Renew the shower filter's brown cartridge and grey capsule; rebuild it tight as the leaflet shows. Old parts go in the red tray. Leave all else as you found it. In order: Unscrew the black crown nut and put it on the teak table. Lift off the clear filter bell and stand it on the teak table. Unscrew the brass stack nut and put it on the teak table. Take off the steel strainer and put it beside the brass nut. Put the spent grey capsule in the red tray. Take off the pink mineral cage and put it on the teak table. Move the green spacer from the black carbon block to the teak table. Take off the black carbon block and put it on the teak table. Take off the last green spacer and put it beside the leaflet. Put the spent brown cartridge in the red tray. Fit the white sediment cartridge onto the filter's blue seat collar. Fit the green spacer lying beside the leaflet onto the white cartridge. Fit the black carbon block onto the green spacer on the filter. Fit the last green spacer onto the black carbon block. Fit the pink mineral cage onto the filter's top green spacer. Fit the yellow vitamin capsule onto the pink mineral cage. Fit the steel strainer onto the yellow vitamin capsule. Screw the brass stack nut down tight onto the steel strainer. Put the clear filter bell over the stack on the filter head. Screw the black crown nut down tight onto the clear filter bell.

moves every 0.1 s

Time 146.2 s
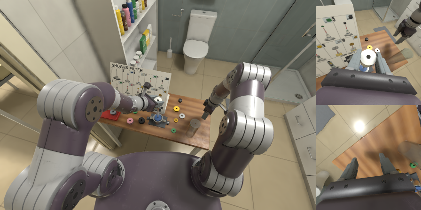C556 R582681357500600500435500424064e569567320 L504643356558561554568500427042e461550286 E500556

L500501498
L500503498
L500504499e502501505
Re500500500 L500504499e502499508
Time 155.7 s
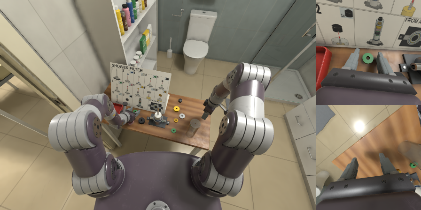C556 R582681357500600500435500424064e569567319 L461700374531562573592500461052e446597315 E500556

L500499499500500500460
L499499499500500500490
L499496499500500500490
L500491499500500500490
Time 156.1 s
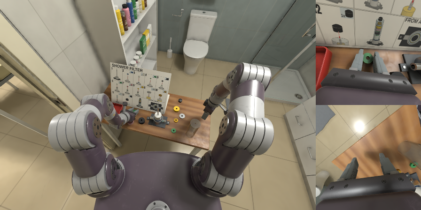C556 R582681357500600500435500424064e569567319 L461700374531562573592500461031e446596315 E500556

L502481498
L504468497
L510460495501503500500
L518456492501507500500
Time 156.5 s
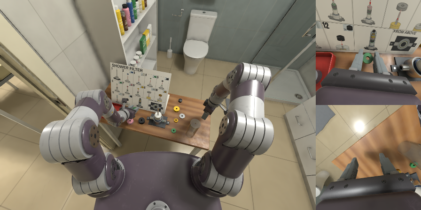C556 R582681357500600500435500424064e569567319 L462690373530562573592500461032e448585311 E500556

L525455489500510500500
L530457487500512499500
L532458486500512499500
L532458486500512500500
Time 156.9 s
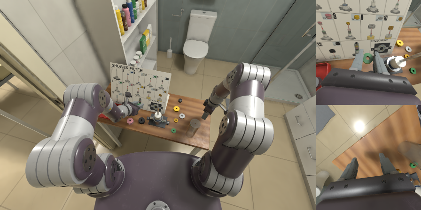C556 R582681357500600500435500424064e569567320 L475669368541561567585500447031e452569303 E500556

L532458486500512500500
Re500500499 L531458485500512499500e509466486
L532459485500512499500
L534460485500513499500
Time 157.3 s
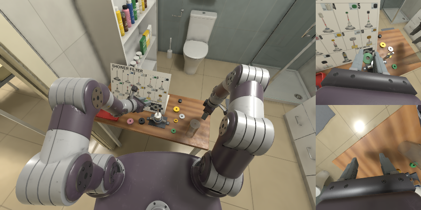C556 R582682357500600500435500424064e569568320 L488653362551561560575501434031e457556295 E500556

L534469484499511499500
L534481484
L528493487
L516503491
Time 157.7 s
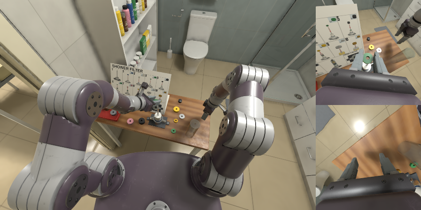C556 R582682357500600500435500424064e569568320 L502645357557562554569500428031e461550288 E500556

L507508496500501500500
L502509499
L500506499
L499503498
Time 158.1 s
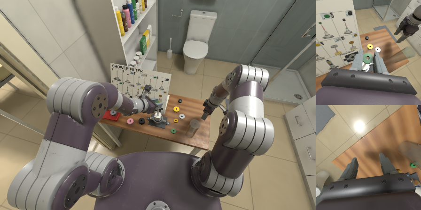C556 R582682357500600500436500424064e569568319 L504648356557562554568500427031e462553289 E500556

hold
hold
hold
hold
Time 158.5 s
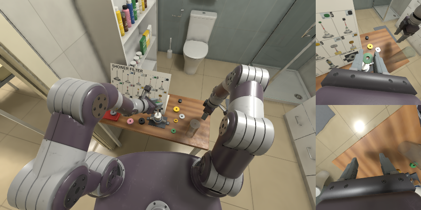C556 R582682357500600500435500424064e569568320 L504649356557562554568500427031e462553290 E500556

L500502500
L500504500e502503507
Re500500500 L500505499e502501509
L499504499e502502507
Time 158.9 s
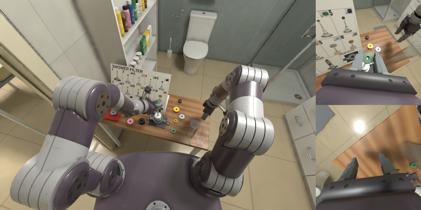C556 R582683357500600500435500424064e569569320 L504651356557562554568500427031e462554292 E500556

Re500501499 L499504499e501502507
Re500501499 L499504499e502501508
Re500501499 L499504499e502502508
L499505499e501504505
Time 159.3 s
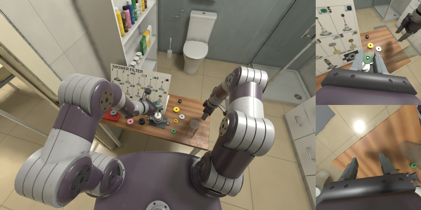C556 R582683357500600500435500424064e569570319 L504654356557562554568500427031e463555295 E500556

L499504499e501504504
L500504499e501504503
L500504499e501504503
L499504498e501505503
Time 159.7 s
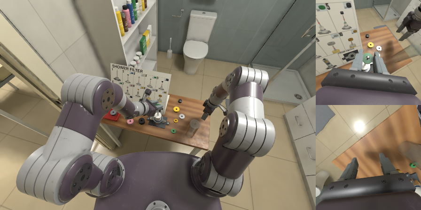C556 R582683357500600500435500424064e569569319 L504655356557562554568500427031e463556296 E500556

L499504499e501504504
L499504499e501504505
L499504499
L499504499
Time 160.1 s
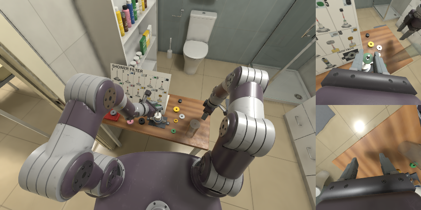C556 R582683357500600500435500424064e569569319 L504657356557562554568500427031e464557298 E500556

L500505499
L500504499
L499504499
L499503499
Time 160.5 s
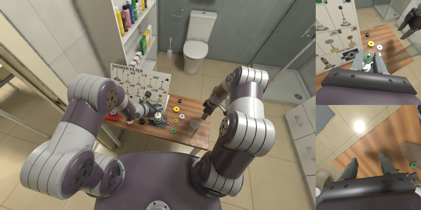C556 R582683357500600500435500424064e569569319 L504659356558561554568500427031e464559299 E500556

L499499499
hold
hold
hold
hold
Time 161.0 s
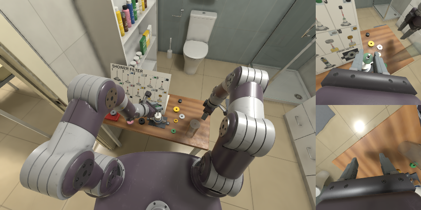C556 R582683357500600500436500424064e569569319 L504659356557562554568500427031e464558299 E500556

hold
L500499499500501500500
L500500498500505500500
L500502497501509500500
L500502497501511500500
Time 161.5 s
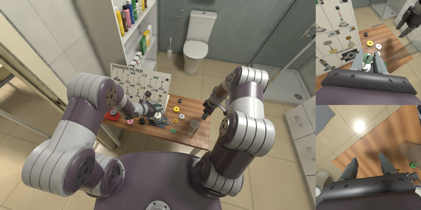C556 R582683357500600500435500424064e569569319 L504659356561561550563500423031e463559301 E500556

L501502498500511500500
L500502500499503500500
L499501501499494500500
L499500501500489500500
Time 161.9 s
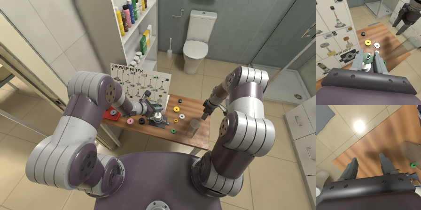C556 R582683357500600500435500424064e569569319 L504659356563562547560499420031e462559302 E500556

L498499499501488500500
L498499499501489500500
L498500498500492500500
L500501498500498500500
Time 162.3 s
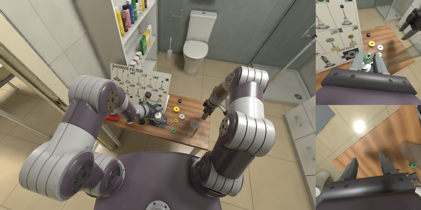C556 R582683357500600500435500424064e569569319 L504660356556561556571500430031e465559298 E500556

L501501499500504500500
L500500499
L500499499500502500500
hold
